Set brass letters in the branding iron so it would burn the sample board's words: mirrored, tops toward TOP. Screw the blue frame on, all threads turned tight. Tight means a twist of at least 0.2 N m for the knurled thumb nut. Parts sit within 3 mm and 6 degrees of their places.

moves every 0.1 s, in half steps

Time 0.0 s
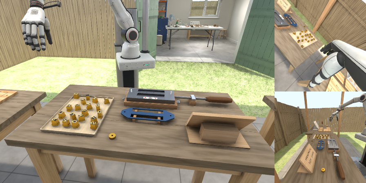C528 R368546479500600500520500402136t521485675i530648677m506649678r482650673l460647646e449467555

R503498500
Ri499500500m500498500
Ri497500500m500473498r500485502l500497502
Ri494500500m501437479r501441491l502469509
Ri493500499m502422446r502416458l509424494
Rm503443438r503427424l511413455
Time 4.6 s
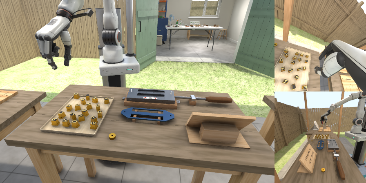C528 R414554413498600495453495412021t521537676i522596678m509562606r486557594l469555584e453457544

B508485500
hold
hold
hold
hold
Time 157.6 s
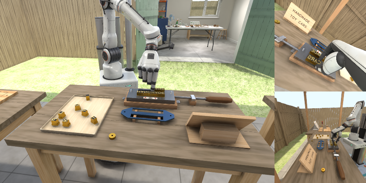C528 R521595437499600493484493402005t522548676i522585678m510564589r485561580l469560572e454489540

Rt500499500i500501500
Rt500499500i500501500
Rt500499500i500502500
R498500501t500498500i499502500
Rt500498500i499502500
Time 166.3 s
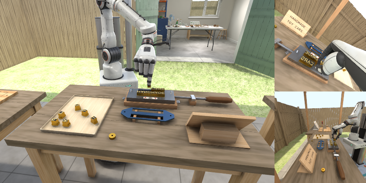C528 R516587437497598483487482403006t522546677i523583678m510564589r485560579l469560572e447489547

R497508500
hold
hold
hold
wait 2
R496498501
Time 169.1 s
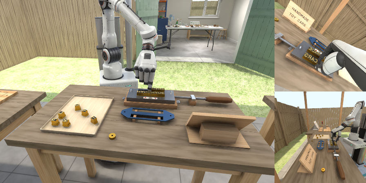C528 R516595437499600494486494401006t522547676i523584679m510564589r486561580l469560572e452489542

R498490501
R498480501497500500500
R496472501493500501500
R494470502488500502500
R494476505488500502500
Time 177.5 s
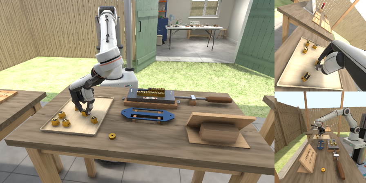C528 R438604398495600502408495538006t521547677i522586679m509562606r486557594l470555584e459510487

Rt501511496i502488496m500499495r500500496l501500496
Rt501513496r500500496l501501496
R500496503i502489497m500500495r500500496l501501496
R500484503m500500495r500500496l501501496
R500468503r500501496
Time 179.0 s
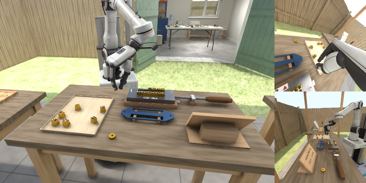C528 R479584420490599493420487441000t522553677i523581679m509561604r486557592l470556584e459490530

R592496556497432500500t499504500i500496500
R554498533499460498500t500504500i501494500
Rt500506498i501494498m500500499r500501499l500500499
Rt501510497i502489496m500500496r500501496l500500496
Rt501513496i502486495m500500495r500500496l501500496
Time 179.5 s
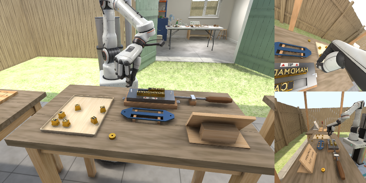C528 R489584426491599490438487423000t521556677i524572678m509562602r486557591l470556583e453489540

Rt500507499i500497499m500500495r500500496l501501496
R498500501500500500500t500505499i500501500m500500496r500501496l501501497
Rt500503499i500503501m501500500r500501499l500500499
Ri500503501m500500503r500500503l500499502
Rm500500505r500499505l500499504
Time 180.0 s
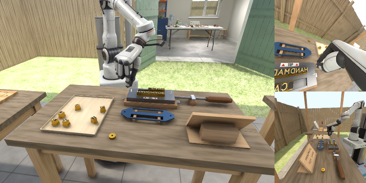C528 R489584426491599490438487423000t521556677i524574679m509562601r486557589l470556581e453489540

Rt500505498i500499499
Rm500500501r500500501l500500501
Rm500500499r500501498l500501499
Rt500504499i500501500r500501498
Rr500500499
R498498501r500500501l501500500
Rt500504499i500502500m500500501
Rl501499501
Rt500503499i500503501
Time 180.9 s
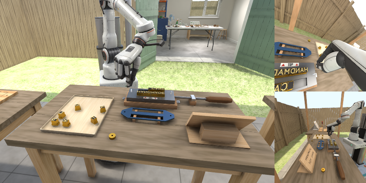C528 R489584426491599490438487423000t521555677i524572678m509562603r486558591l470556583e453489540

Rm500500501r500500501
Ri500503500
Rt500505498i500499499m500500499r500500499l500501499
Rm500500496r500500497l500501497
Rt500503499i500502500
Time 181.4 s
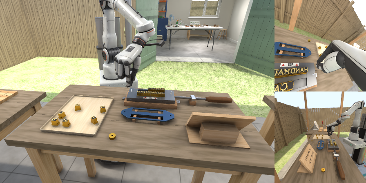C528 R489584426491599490438487423000t520555676i524572678m509562601r486558590l470556581e453489540

Ri500502500m500500498l500500499
hold
hold
Rm500500501
Ri500503500
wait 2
R489500493500504500500
R473502483502510499500t500500499i499507501m500500501r500500501l501500501
R450506469503520497500t500489500i497521504m500500503r500500503l501500502
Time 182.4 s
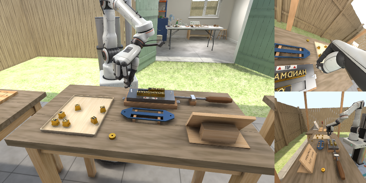C528 R485584424491599491434488426000t520554676i525573678m509562601r486557590l470556581e454489539

R432508456502530496500t500480500i497527503m500500504l500500503
R417510444502536496500t500480500i498520500m500500504r499500503
R407512439503540495500i499514497r499500502l500499502
R410516442505538496500t500496500i499506498
R422520451502532499500t501500500i499505499r500500501
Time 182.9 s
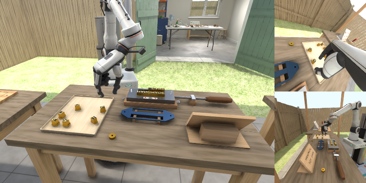C528 R463588409495600498412494452026t520533676i522599679m509562606r486557593l470555585e458491524

R448526466499522498500
R468532480499514498500t501501500
R485528492498506501500t500501500
R497520500
R500510503t500501500
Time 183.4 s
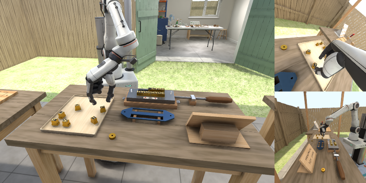C528 R457595405495600498409495460025t521535676i522599678m509562606r486557594l470555585e459493516

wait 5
R498498501t500501500
hold
hold
R498498501
hold
hold
R501508502500504500500t500503500i500497500
R501520502500508500500
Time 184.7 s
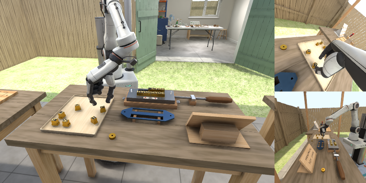C528 R457597405495600498408494462021t521538676i522598678m509562606r486557594l470555585e460494515

R501528502t500503500
R501530502500504500500t500503500i500497500
R500526503
R498520501t500503500i500497500
R498508501t500503500i500497500
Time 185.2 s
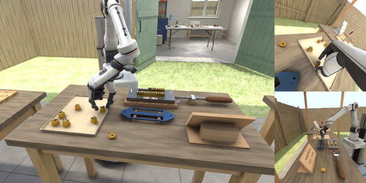C528 R457604405495600498407494464015t522542676i522595678m509562605r486557594l470555585e461495512

Rt500503500
Rt500503500i500497500
Rt500503500i500497500
Ri500497500
Rt500503500i500497500
Ri500497500
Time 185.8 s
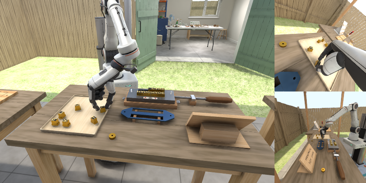C528 R457604405495600498407494464008t522547676i522590679m509562605r486557594l470555585e461495511

Rt500503500i500496500
Rt500503500
Rt499503500i500496500
Rt500503499i500496499m500500499r500500499
Rt500507498i501491497m500500496r500500496l501501497
R498500501t501511496i502487495m500499495l501501496
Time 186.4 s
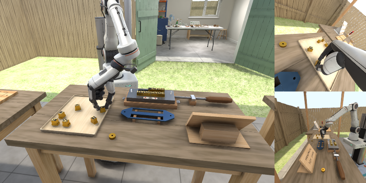C528 R457604405495600498407494464005t521548676i522587679m509562604r486557592l470555584e461495512

R498498501m500500495r500500496
R498486501t501512497m500500495r500500496l501501496
R500470503t501513497i501489497m500500495r500501496
R503446503500498500500m500500496r500501496l501501497
R507430505500496500500i501488497m500500496r500501496l500501497
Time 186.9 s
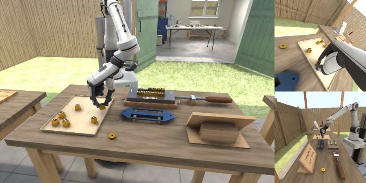C528 R458598405495600498407494464004t521549676i522586678m509562597r486558586l470557578e460494514

R525426518498484501500m500500496r500501496l500501497
R548436533500472503500
R572458549498458504500m500500496r500501496l500501497
R590480558498448504500
R598494564497444505500m500501497r499502498l500501498
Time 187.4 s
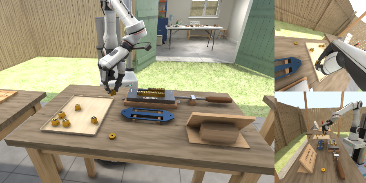C528 R473584414492600494422491438004t521549677i522586678m509562591r486559581l469559573e457490531

R602496566495442504500
R599498566496442501500
R596500565497442500500t502512496m500501499r500502499l500500499
R590502560497446500500
R582502554497452500500
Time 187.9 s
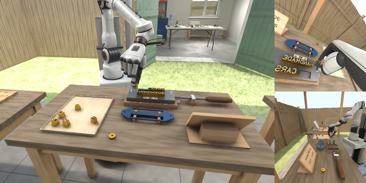C528 R500584431493599486465484408005t522549676i522586678m509564589r486561580l469559572e448489547

R564506543499462498500
R547512531500472497500
R526516515502484496500
R507516505
R500510500
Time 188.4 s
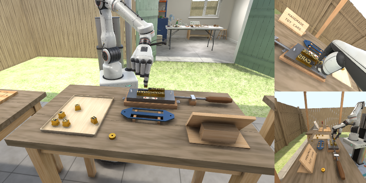C528 R511587438496599484486483402005t522549676i522586678m509564589r486562579l469559572e445489549

R497504500
R497500500
hold
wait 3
R499498498
hold
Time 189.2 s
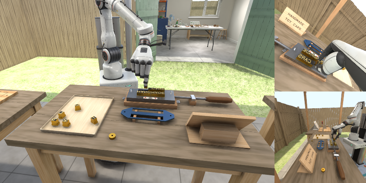C528 R511588438497599484486484402005t522549676i522586678m509564589r486562579l469559572e445489549

R497500500
hold
R497498500
hold
hold
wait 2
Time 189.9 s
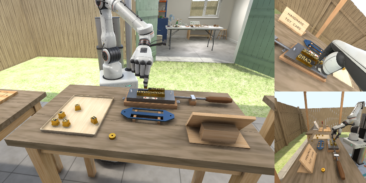C528 R511588437497599484486484402005t522549676i522586678m509564589r486562579l469559572e445489549

R500516503498502501500
R502532506
R501528504499502498500
R500510503
R498502504500500500500
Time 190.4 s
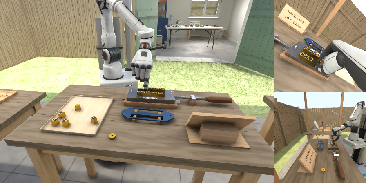C528 R511593438497598483484483403005t522549676i522586678m509564589r486562579l469559572e447489547

R500502506
R500502503506500500500
R500502497512500498500
R499504493514500498500
R499506493513500497500
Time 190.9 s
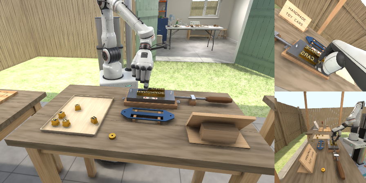C528 R512595438497600491485491402005t522549676i522586678m509564589r486562579l469559572e448489546

hold
R500498500502500499500
hold
hold
Rt500509497i501491497
Rt500503499i500497499
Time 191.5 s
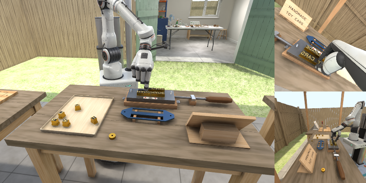C528 R512595438498600493484493401005t522549676i522586678m509564589r486562579l469559572e449489545

Rt500499500i500501500
hold
Rt501498500i500502500
Rt500498500i499502500
Rt500497500i499503500
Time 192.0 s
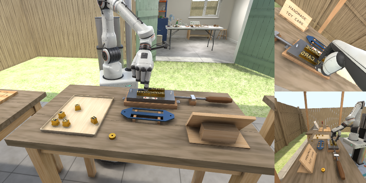C528 R512595438498600493484493401009t522546676i522588678m509564589r486562579l469559572e449489545

Rm500500501r500500501l500500501
Rt500498500i500501500m500500503r500500504l500499502
Rm500498510r500497508l501497507
R497498500m500499507r500496510l501498505
R497486500m499499510l501498507
